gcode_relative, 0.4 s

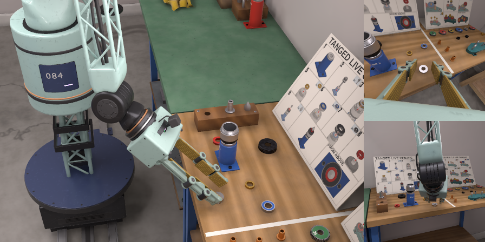R 801 397 42, 37 67 -64, 88 -48 0, 53. Camera 1600 154 940, -76 15 -63, 19 98 0

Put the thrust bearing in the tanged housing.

G91 G1 X0.7 Y3.7 Z-9.6
